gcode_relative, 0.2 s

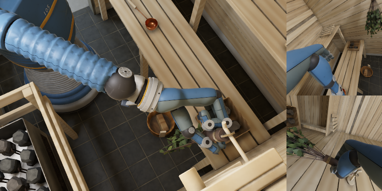R 994 -496 1196, 73 -58 -35, 63 78 2, 0, tips 29 61 196, 32 83 197, 11 72 101, -19 69 90. L 591 107 1086, 0 0 -100, -100 0 0, 154, tips 26 17 196, 37 -167 198, 7 -168 200, -22 -169 194. Camera 839 -692 1903, -11 36 -93, 96 29 0

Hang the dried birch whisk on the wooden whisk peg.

T1 G91 G1 X7.1 Y-7.2 Z-1.6 A-2.9 B-3.2 C-0.1 S0.0
T2 G91 G1 X0.0 Y-0.1 Z0.0
